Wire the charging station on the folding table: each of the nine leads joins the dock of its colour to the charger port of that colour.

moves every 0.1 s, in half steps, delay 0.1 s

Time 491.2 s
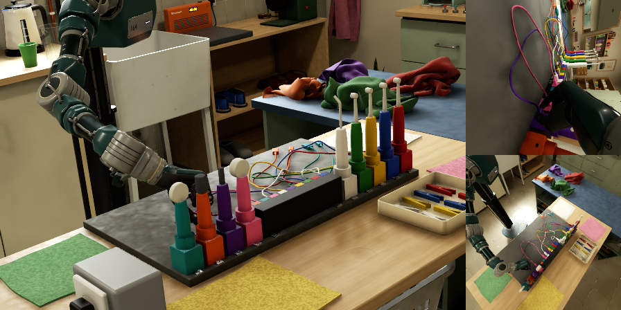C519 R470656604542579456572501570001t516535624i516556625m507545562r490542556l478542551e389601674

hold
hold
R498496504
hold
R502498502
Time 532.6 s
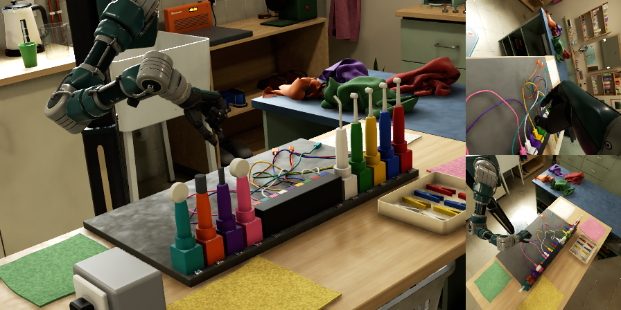C519 R479626656544588483537499593010t515529624i515565625m506543574r490540566l478539559e389611684

R561480575500458496500
R561480575500458496500
R561488575500458496500
R561498575500458496500
R561510575500458496500
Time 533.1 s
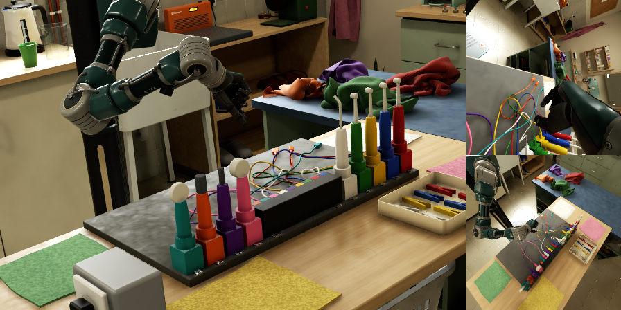C519 R495622675550587500502500600010t515529624i515565625m506543574r490540566l478539559e401609674

R561520575502460496500
R561530575502460496500
R561536575502458496500
R561538575500458496500
R561538575502458496500
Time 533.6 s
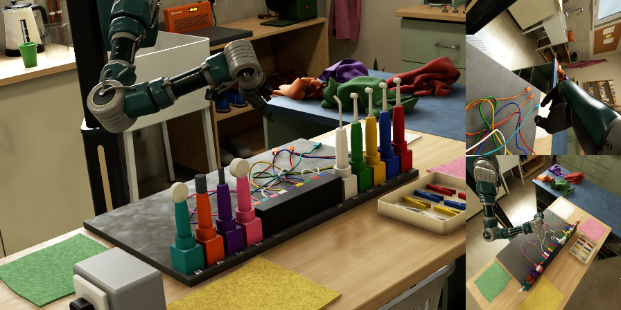C519 R510629694549585518466499594010t515529624i515565625m506543574r490540566l478539559e419606667

R563538575502460496500
R563538575502460496500
R563538577502458496500
R563538577502458496500
R563538577502458496500
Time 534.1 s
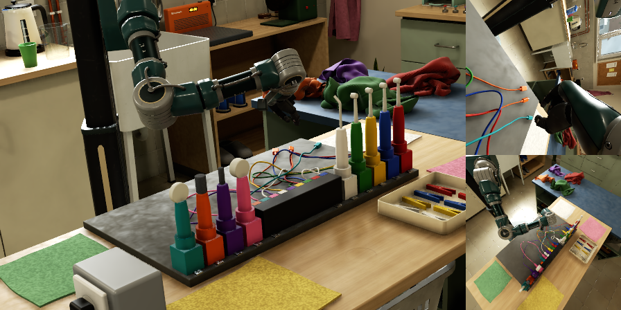C519 R526639713541584536435499576010t515529624i515565625m506543574r490540566l478539559e444607668

R561540575502460496500
R557540571502462496500
R549542564502466498500
R532540545502478498500
R517538525500488498500
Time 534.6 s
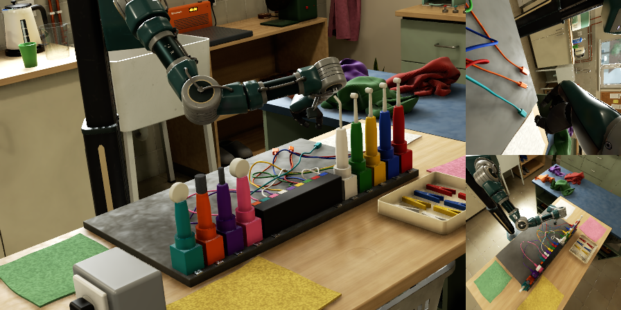C519 R540649730528582549414499551010t515529624i515565625m506543574r490540566l478539559e469612683

R504524508
hold
R498500502
R498500502500500500500
hold
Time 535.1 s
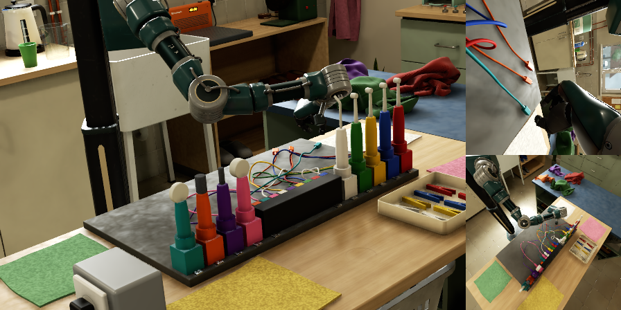C519 R542654732528582550413500549010t515529624i515565625m506543574r490540566l478539559e473613688

R498498502
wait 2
R496496502
hold
R496498502
hold
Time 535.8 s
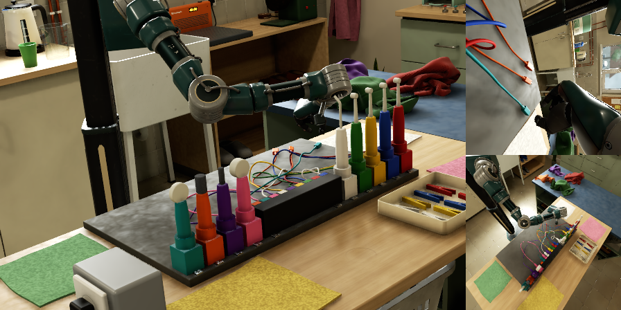C519 R542653732527582550413500548010t515529624i515565625m506543574r490540566l478539559e473613687

hold
R496512494502500502500
R497528488502500504500
R497540488502500504500
R498540494
R498534498
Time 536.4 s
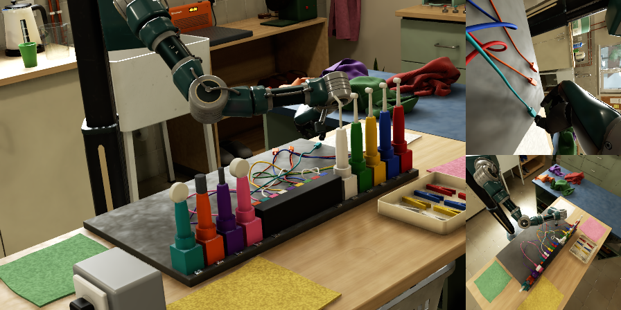C519 R541658730526582551413497548010t515529624i515565625m506543574r490540566l478539559e473613688

R498524502500500500500
R496512502
Rt500499500
Rt501499500
Rt502499500
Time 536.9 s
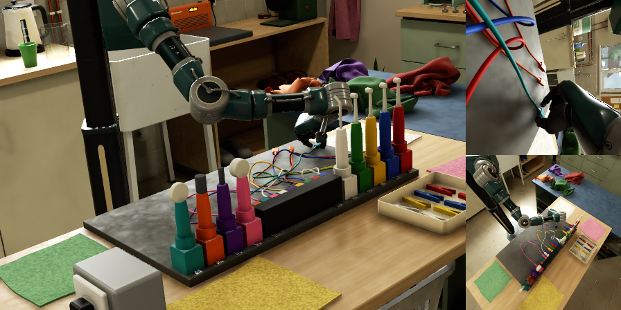C519 R541663729526582552413497549010t513529624i515565625m506543574r490540566l478539559e473614689

Rt503499500
R498502506
R500500508500502500500t503500500
R500498508t502507499i501494499m500500499r500501499l501500499
Rt502515496i502486496m500500497r500500497l501500497
Rt502522493i503480493
Ri503484494m500500497r500500497
Rt502510497i502490497m500500497r500500497l501501497
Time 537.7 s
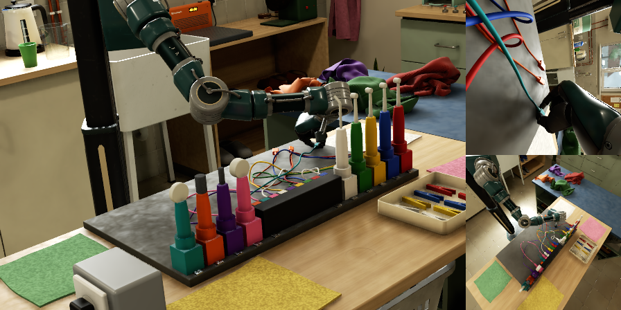C519 R542663730526582551413497549000t515535623i516558624m507543571r490540564l479539557e473614690

Rt501504499i501496499m500500497
Rm500500497r500500497
Rm500500497r500501497l500500498
Rt500507498i500494498m500500497l500500498
hold
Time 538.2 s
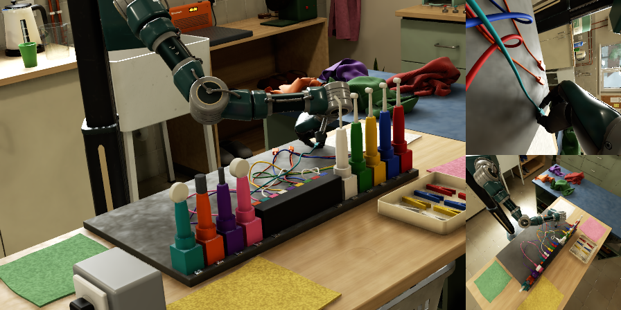C519 R541663730526582551413497549001t515535623i516559624m507543566r490540559l479540553e473614690

Rm500501497r500501498l500501499
R498500502
hold
Rt502506498m500501499r500501499l500501499
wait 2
Rt501503499i501497499
Rt499500500i500500501l500499501
R498500504t500499500i500501500m500499500r500499500
R500500506
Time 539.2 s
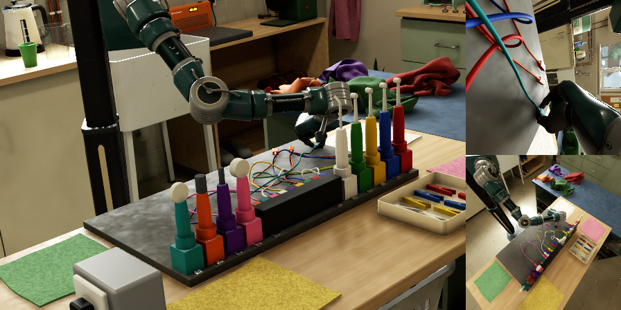C519 R541663730526582551413497549003t515535623i516559624m507545562r490542556l478541551e473614690

Rt501501500i500499500m499498511r500498509l501498508
R500500506t501507499i500494499m499499509r500499507l501499506
Rt502512497i502488496m500500504r500501503l501500502
Rt502517495i503484494m500500497r500500497
Rt502518493i503483493r500500497
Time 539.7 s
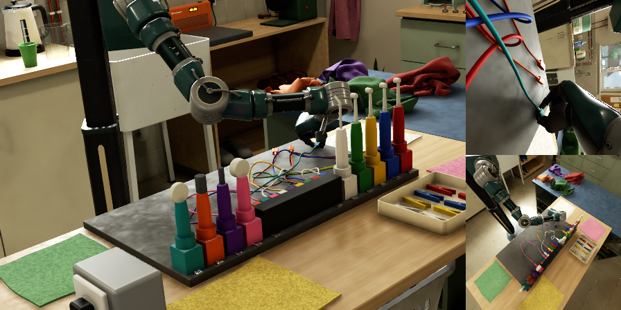C519 R542663731526582551413497549001t515535623i516558625m506543571r490540563l479539557e473614690

Rt503519493i503483493m500500497r499500497l500500498
Rt503519493i503482493m500500497r500500497l500501498
Rt503517494i503484494m500500497r500501497l500501498
Rt502519493i502482493m500501497l500501498
Rr500501498l500501498
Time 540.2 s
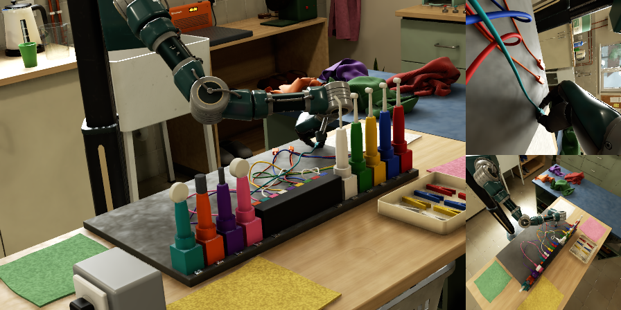C519 R542663731526582552413497549000t515536623i517558624m506543565r490541558l479541554e473614690

R498486502l500501498
R496462502t503517494i503484493m500501499r499501499
R484440491500506500500t503515495i503485494
R461428478500514500500t502508498i501492497r499501499
R436434461500524500500r500501499
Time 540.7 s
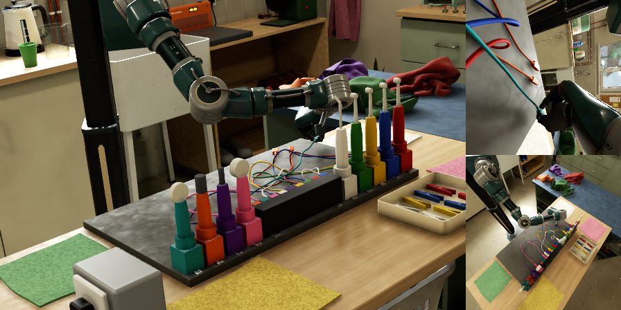C519 R541657731527582551414497550001t515536623i516558625m506545563r490542556l478542551e472613688

R416446452500530498500t502511496i501490496
R406458446500534498500t502514495i502488495r500501500
R402464446500534500500t502516494i502486494
R402466446500536500500t502517494i503483494
R404468446498536500500t502519493i503481493e359470464
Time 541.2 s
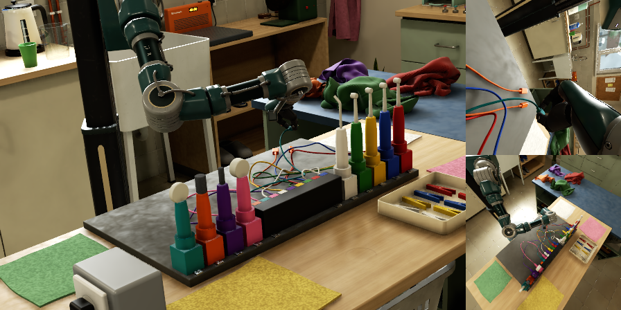C519 R522644718539582542429498570001t515536623i516558624m506545563r490543556l478542551e444610670

R404468446498536500500e358480488
R404468446500534500500t503520492i504480492
R402472442498534500500
R405476438498536500500
R409486432498536500500
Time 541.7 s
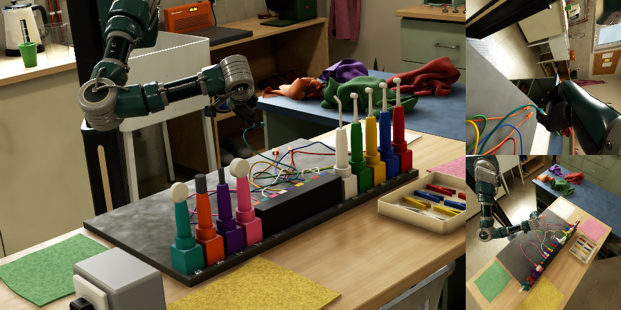C519 R499636704551582527454499589000t514536623i521558625m506545563r490543556l478542551e409605668

R413492428500536500500
R417500424500536502500t508518493i497481491
R419506422500534502500
R423510421500534502500
R423510421500534500500t509518493i495480490e455516566
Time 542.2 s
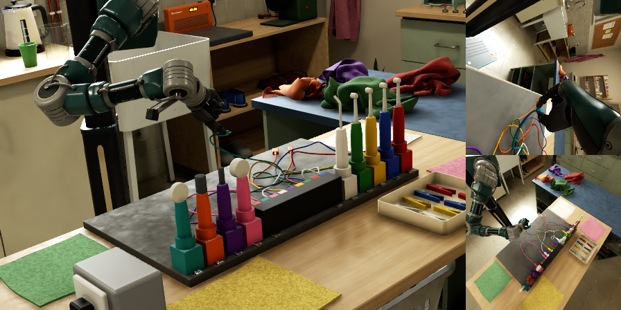C519 R477634685557582510483500599000t512538622i525556625m506545563r490543556l478542551e382604683

R423510421500534502500e465518563
R425510423500534502500t511519493e470508551
R425510421498534502500i499481491e468492535
R427510421498536500500e473490527
R429510421500536500500t504522491i502483492
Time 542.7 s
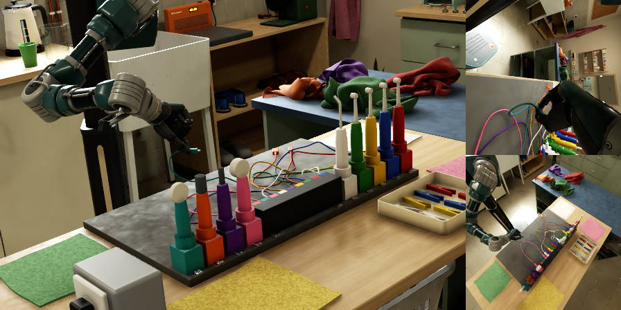C519 R458636664557582493512500599001t519535624i517557625m506545563r490543556l478542551e372605697

R431510419500534502500t499521492i503483493
R442512411500534502500
R456516404500536500500t497519492i504481492
R476520399500536500500
R494522398500534500500t497518492
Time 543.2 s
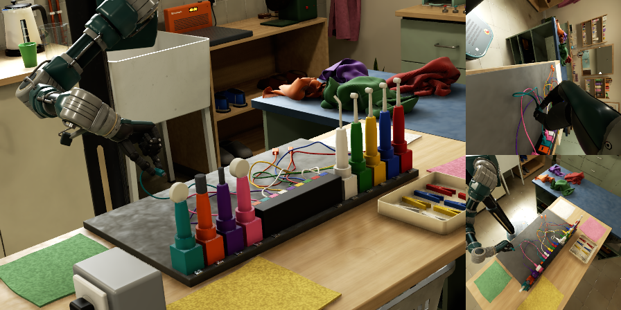C519 R441639641553582477542499591000t522537623i517559625m506545563r490543556l478542551e370604698

R509524396500532500500i500479490
R515526395500532500500
R517526393500534500500
R517526395502534498500t507519493i493480490
R518528403500530498500t510518493i493480490
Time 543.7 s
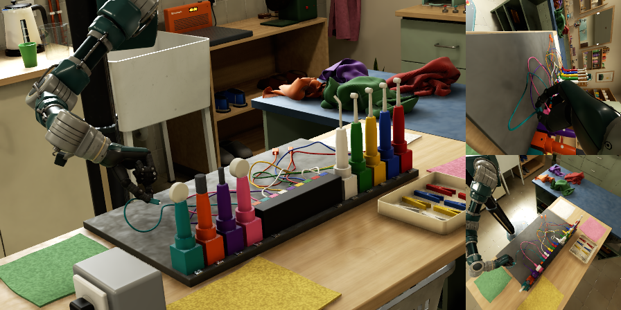C519 R441645613545582464565497576000t512539622i528555624m506545563r490543556l478542551e379605687

R520532413500524500500
R521536435500516500500t512520492i498480491
R522538459498508500500i503483493
R517528483498504500500t502522491i500482492
R510512496i495479490
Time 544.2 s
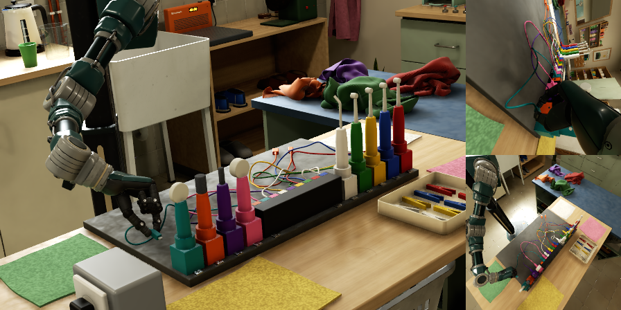C519 R445654593539582458578495563001t520535624i525557625m506545563r490543556l478542551e393604675

Rt501514495i500488495
Rt498508498i501494498
Rt497508498
Rt497508498i501492498
hold
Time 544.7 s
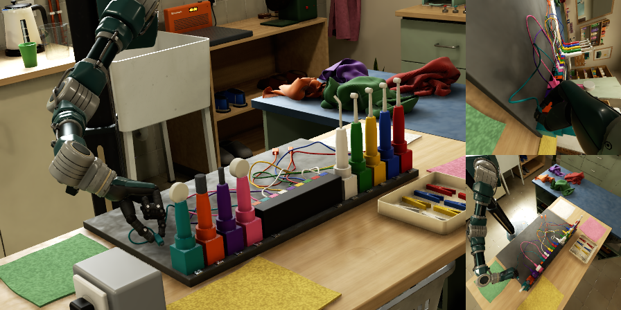C519 R446655593539582457578495562001t520536624i516559625m506545563r490543556l478542551e394604674

R504498504
R506498504
hold
R504498502
Rt499508497
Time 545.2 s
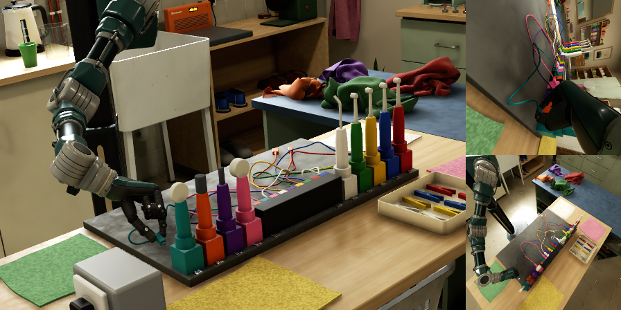C519 R446655593539582457578495562001t518536624i516559625m506545563r490543556l478542551e394605675

hold
hold
R504500500494494498500
R506500496488490495500
R510500492482486491500
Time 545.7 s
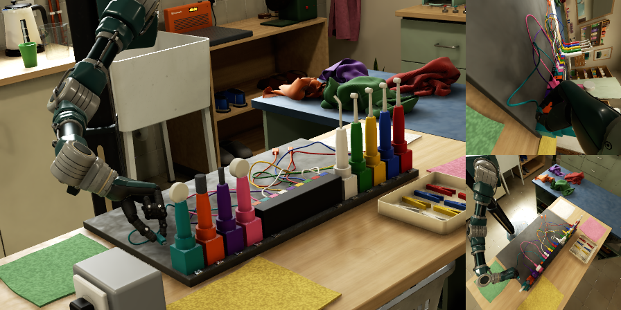C519 R447655592540581457578496563001t516536624i516559625m506545563r490543556l478542551e395605674

R510498490480484491500
R508498492482484491500
R506498494486488493500t499508498
hold
R504498502498498498500
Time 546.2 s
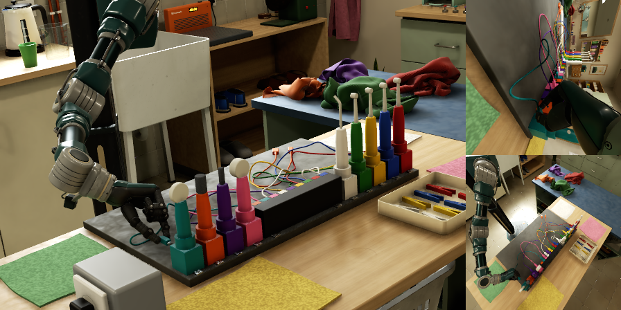C519 R449655590551571452569500572001t516536624i516559625m506545563r490543556l478542551e398605673

hold
hold
hold
R506500496504504498500t500508497i502490497
R510500490508510494500t500510497i502489497
